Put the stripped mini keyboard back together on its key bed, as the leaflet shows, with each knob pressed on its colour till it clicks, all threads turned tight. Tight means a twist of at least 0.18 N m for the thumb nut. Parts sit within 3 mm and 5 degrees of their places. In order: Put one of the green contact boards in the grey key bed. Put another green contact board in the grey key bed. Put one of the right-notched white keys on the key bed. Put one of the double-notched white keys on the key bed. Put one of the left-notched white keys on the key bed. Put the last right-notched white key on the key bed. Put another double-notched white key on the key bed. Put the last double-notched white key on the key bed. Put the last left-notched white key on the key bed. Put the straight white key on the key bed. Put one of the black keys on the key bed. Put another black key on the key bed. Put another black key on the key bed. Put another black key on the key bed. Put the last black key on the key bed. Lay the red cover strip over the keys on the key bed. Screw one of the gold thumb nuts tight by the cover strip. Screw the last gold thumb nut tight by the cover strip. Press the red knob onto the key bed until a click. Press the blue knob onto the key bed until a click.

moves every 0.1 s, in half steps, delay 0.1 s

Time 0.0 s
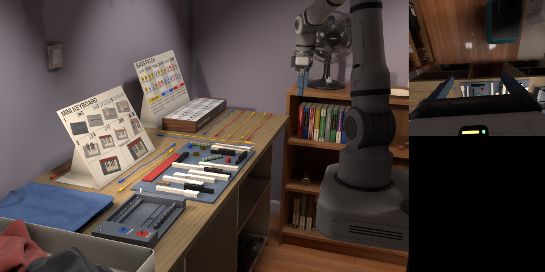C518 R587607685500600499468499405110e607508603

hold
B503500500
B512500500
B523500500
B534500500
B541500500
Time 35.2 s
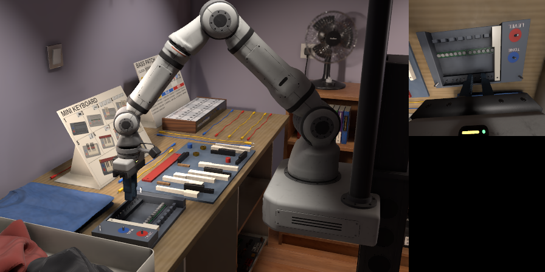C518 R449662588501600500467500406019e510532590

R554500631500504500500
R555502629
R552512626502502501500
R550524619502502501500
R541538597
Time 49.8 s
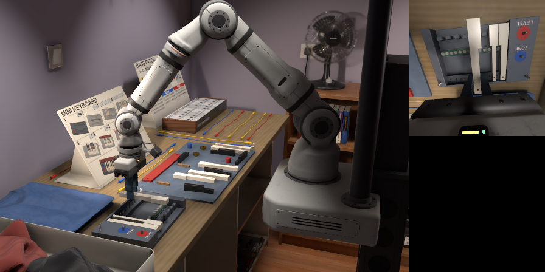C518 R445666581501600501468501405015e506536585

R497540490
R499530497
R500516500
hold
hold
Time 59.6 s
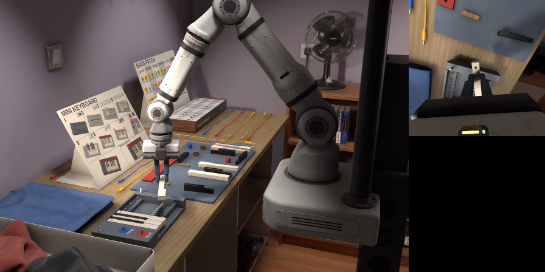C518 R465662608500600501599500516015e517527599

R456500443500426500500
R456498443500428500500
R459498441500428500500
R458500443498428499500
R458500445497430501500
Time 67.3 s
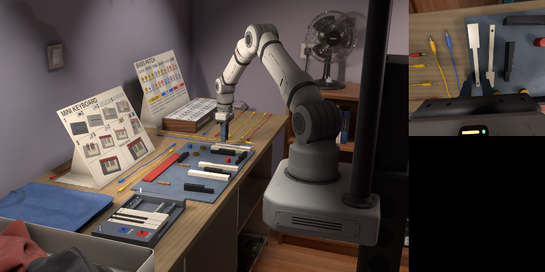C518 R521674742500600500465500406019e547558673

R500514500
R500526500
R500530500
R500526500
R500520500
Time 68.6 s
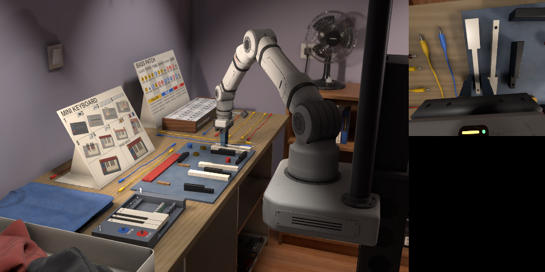C518 R521681742500600500465500406013e546563675

hold
hold
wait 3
R500486500
R500470500
R499448496
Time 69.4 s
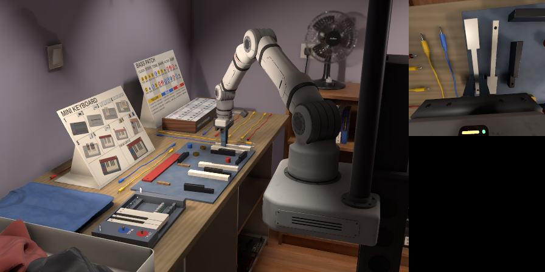C518 R521678742500600500465500406008e547561674

R498436489
R487432470
R476438447
R460456419
R450474398
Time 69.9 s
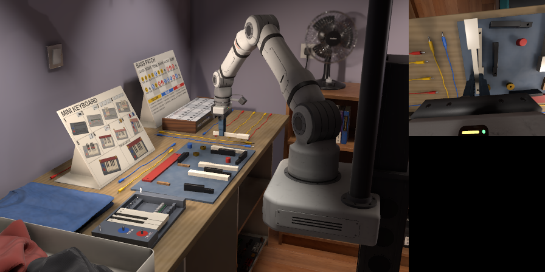C518 R516663732500600500465500406008e546547664

R445490384
R444498379
R445500377
R443500377498498499500
R442500379
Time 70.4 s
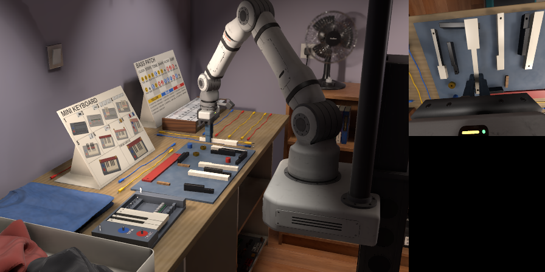C518 R500662698501600500466501406008e538535649

R442500379
R442500379
R443500377499498502500
R443500377
R444498379
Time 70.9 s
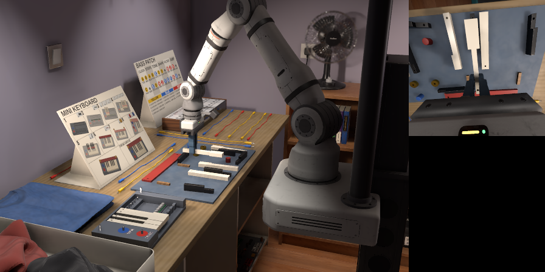C518 R487662670501600501466501406008e529529633

R442498379
R442500379
R442500379
R442500379498498499500
R442500379
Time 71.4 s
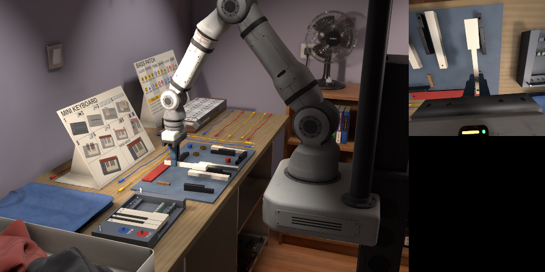C518 R472662640501600501467501406008e521528616

R441500378
R441498376
R441498376
R442500379
R445502384497498501500
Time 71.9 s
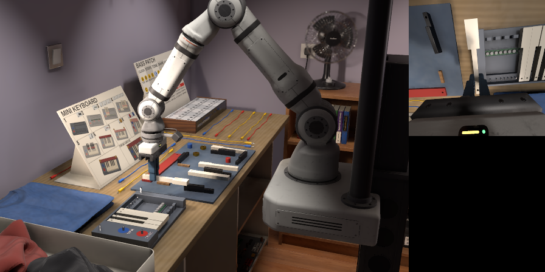C518 R458662609501600501467501405008e514530600

R450508398
R459516416
R472530446
R484540471
R493540489
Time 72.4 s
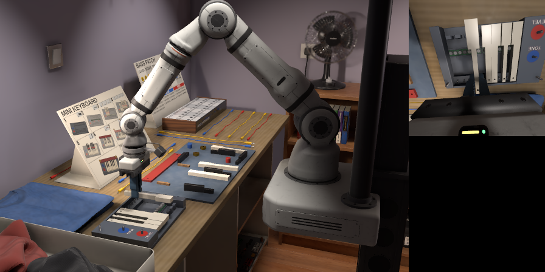C518 R449669590501600500468501405008e506536590

R499530497
R500514500
hold
R500500500
hold
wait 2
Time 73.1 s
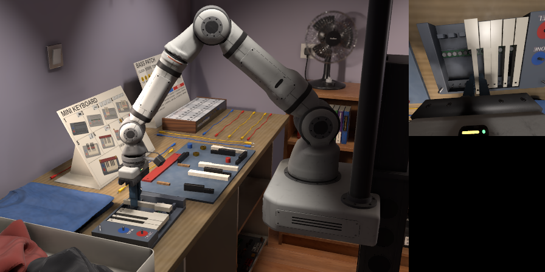C518 R449672590501600500468500405008e504538590

hold
R500504500
R502506501
R502508501
R500506500
R501506498
R499506497
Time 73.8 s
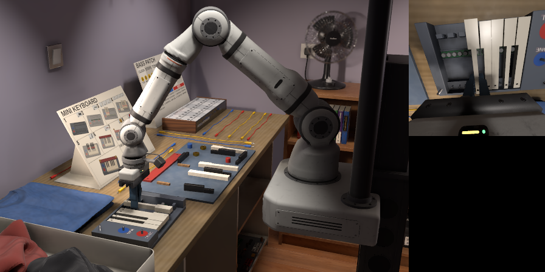C518 R449674590501600500468500405008e503539590

R501506498
R500508500
R500508500
R500510500
R500508500
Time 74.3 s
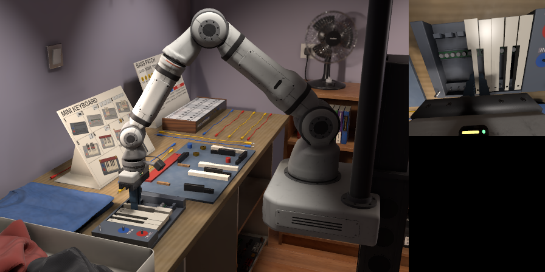C518 R448676590501600500468500405008e502541590

R500506500
R500502500
hold
hold
R500500500500500500510
R500500500500500500504
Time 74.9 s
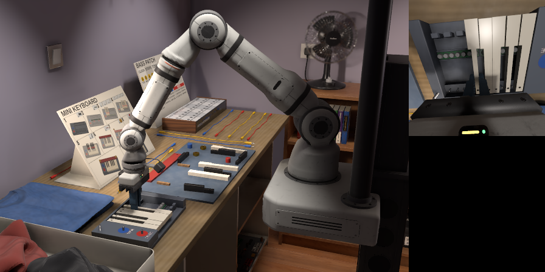C518 R449677590501600500468500405008e502541590

hold
hold
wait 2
R500486500
R500470500500500500506
R502452501
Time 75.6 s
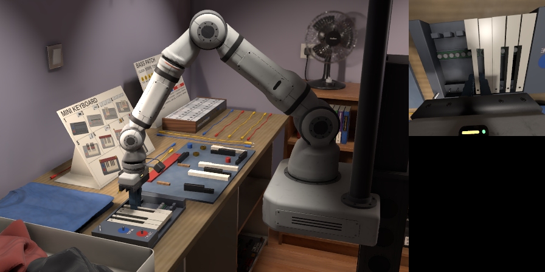C518 R448675590501600500468500405012e503540590

R505444504
R509444516
R521454532
R537474559
R552490583500502500500
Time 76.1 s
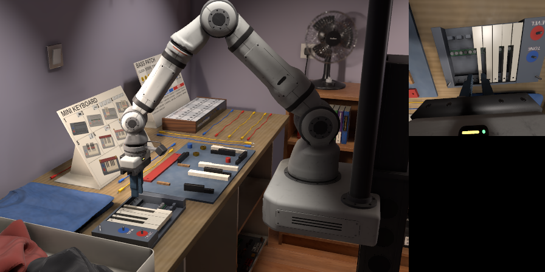C518 R451663594500600500468500405018e511531593

R562498602
R569498613501504498500
R572500616
R571500618
R571500618502502501500
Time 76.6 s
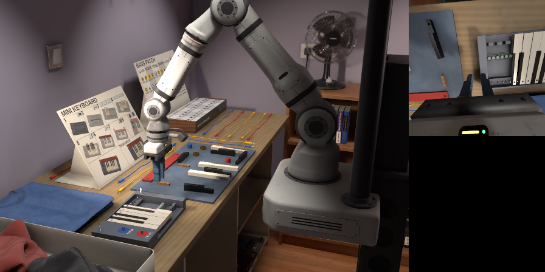C518 R468662621501600499466500406018e520526608

R571500618
R572500616
R571500618501502498500
R571500618501504498500
R571500618
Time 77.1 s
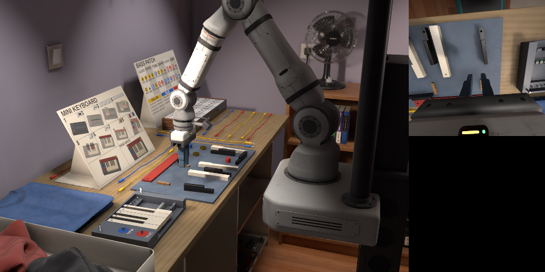C518 R486662650501600499465499407018e530525624

R571500618502502501500
R571500618
R573500618503502499500
R573500618
R571500620503502499500
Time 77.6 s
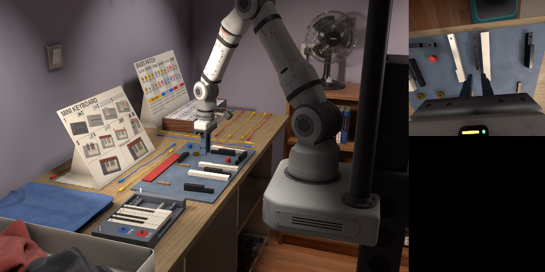C518 R505662680500600499463500407018e540527640

R571500620
R571500618501504498500
R571502618
R568510615
R565522607502502501500
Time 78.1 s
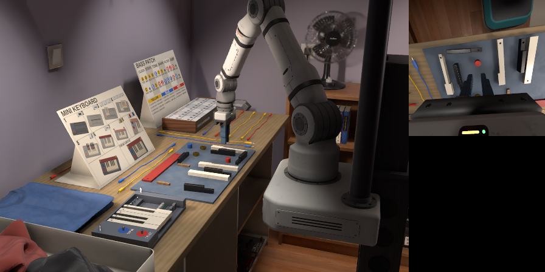C518 R523663709500600499461500408018e550535655

R552538588
R539548564
R521544537
R507532515
R501516504
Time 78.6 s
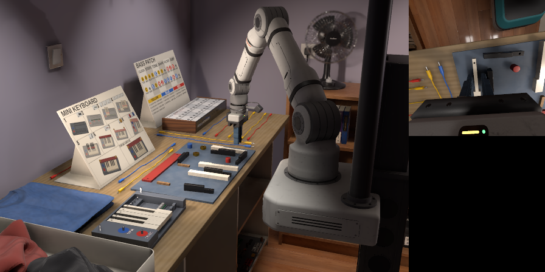C518 R534672726500600499460499408018e554545666

hold
hold
R500500500
hold
hold
R500506500500502500500
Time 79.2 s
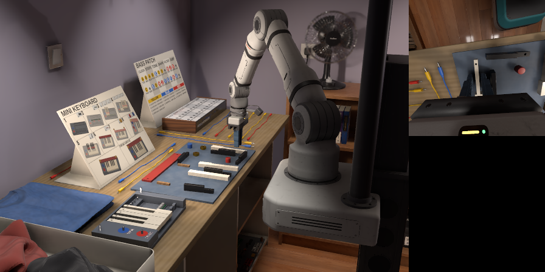C518 R534674726500600500460500408018e554546667

R500514500
R500524500
R500530500
R500528500
R500520500
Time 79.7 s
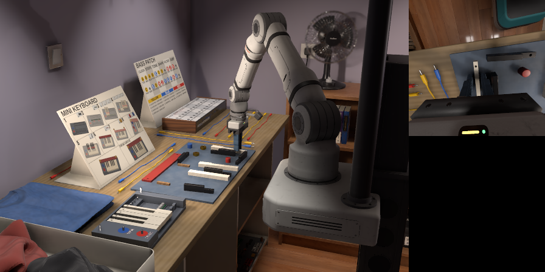C518 R534680726500600500459500409018e553550669

R500510500
hold
hold
R501500498500500500481
hold
hold
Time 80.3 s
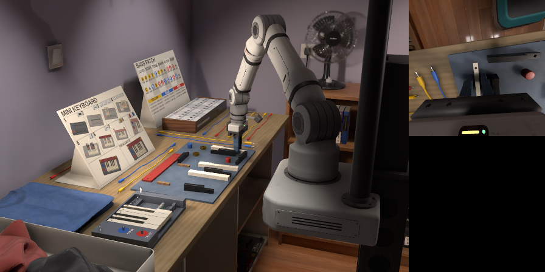C518 R534681726500600500459500409017e553550670

hold
hold
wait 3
R500486500
R500470500
R499448497500498500500
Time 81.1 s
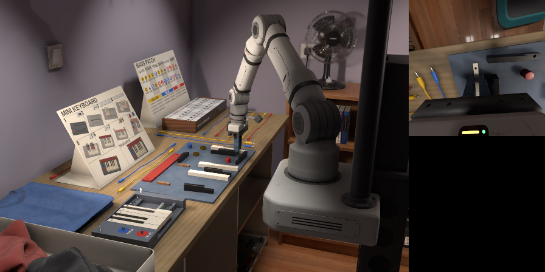C518 R534679726500600500459500409008e553549668

R496436492500494500500
R485432476500484500500
R473438457500470500500
R457456434500454500500
R448476418498442499500
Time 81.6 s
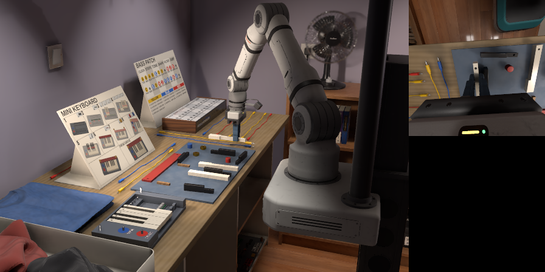C518 R529663718500600501478501402008e552537658

R443492408498434499500
R440498405500432500500
R438500403500432500500
R438500403500432500500
R438500403498432499500
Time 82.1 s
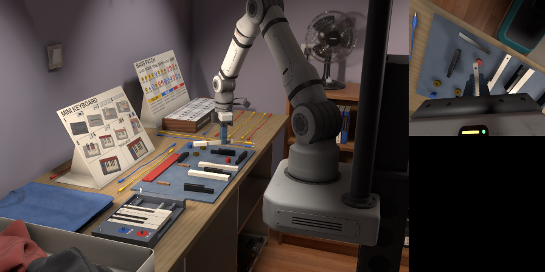C518 R513662694500600501537500407008e544530646

R440498403498432499500
R440500403500432500500
R438500403500432500500
R438500403499432502500
R438500403497432501500
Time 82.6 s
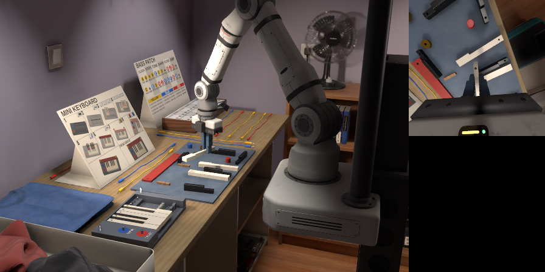C518 R499662672501600501580500440008e535526633

R440498403498432499500
R438498403498432499500
R438500403500432500500
R438500403499432502500
R438500403497432501500
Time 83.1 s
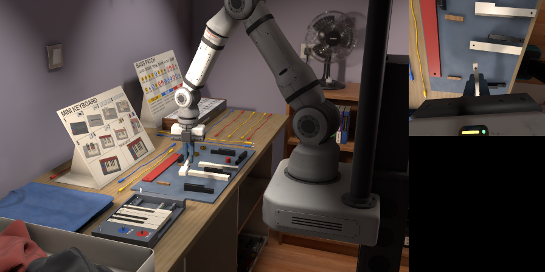C518 R482662645501600501600499503008e526525619

R438500403498432499500
R440500403498432499500
R438498403499432502500
R440498403497432501500
R438500403498432499500
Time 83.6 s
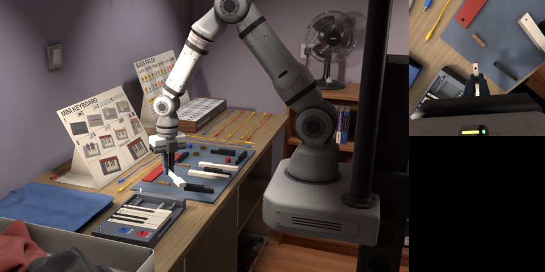C518 R468662623500600501584499555008e518527606

R440500403498432499500
R442500406499434502500
R450506419499442502500
R459518435500454500500
R472532459498470499500
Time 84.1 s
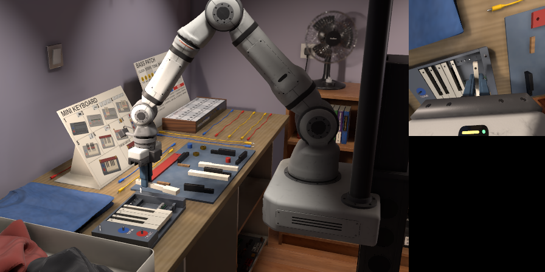C518 R453663600501600501542499591008e510532594

R485540476498484499500
R494538492
R497530497499498502500
R500516500
hold
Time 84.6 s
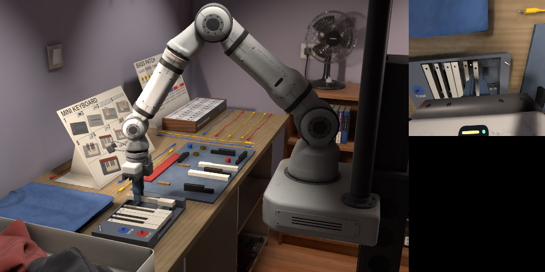C518 R450672596501600500531500595008e505538593

hold
hold
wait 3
R500504500
R500506500
R500508500
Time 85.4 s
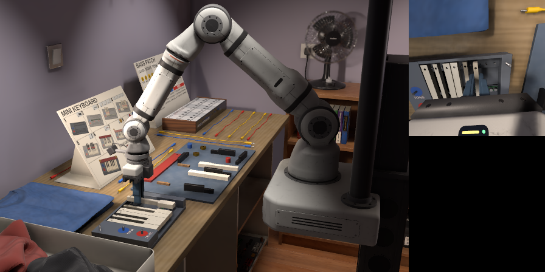C518 R450673596501600500531500595008e504538593

R500506500
R501506498
R499504497
R499506497
R500508500
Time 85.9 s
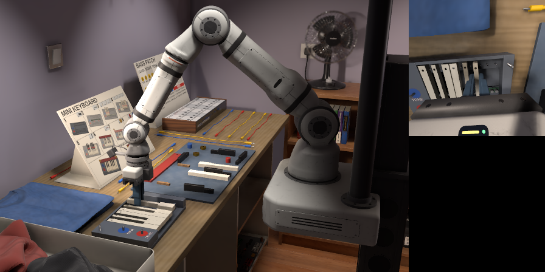C518 R450675595501600500531500595008e504539593

R500510500
R500508500
R500508500
R500506500
hold
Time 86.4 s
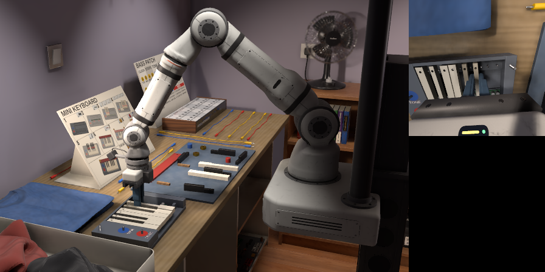C518 R450677595500600500531500595008e502540593

hold
R500500500
hold
hold
R500500500500500500510
R500500500500500500504
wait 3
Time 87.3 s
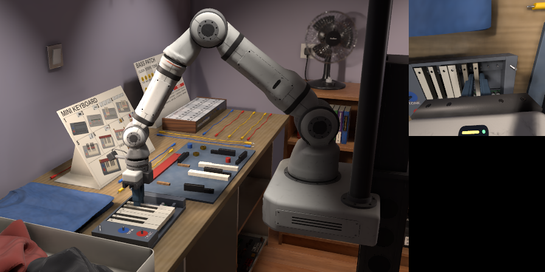C518 R450677595501600500531500595012e502541593

hold
R502486501
R502472501500500500513
R502452501
R501444503500502500500
R509444511500512500500
R521454524500526500500
